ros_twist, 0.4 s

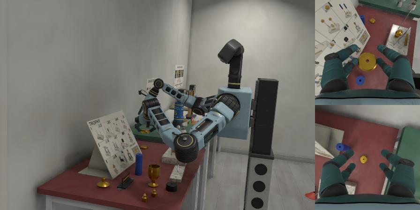R 625 -337 228, 41 11 -91, 23 -97 -2, 59, tips 19 -38 131, 19 38 131, -19 38 131, -19 -39 131. L 477 82 234, 31 -72 -62, -92 -39 -1, 43, tips 19 29 131, 19 -29 131, -19 -31 131, -19 30 131. Base. Camera 12 1662 587, 25 -96 -14, -96 -26 6

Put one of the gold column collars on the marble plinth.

right_twist: {linear: {x: 0.000, y: -0.001, z: 0.000}, angular: {x: 0.00, y: 0.00, z: 0.00}}
right_gripper: {position: 0.060}
right_thumb: {thumb_x: 0.000, thumb_y: 0.000, thumb_z: 0.000}
right_index: {index_x: 0.000, index_y: 0.000, index_z: 0.000}
right_middle: {middle_x: 0.000, middle_y: 0.000, middle_z: 0.000}
right_ring: {ring_x: 0.000, ring_y: 0.000, ring_z: 0.000}
left_twist: {linear: {x: -0.111, y: -0.207, z: 0.010}, angular: {x: 0.01, y: 0.00, z: -0.27}}
left_gripper: {position: 0.043}
left_thumb: {thumb_x: 0.000, thumb_y: 0.000, thumb_z: 0.000}
left_index: {index_x: 0.000, index_y: 0.000, index_z: 0.000}
left_middle: {middle_x: 0.000, middle_y: 0.000, middle_z: 0.000}
left_ring: {ring_x: 0.000, ring_y: -0.003, ring_z: 0.002}
cmd_vel: {linear: {x: 0.000, y: 0.000}, angular: {z: 0.000}}
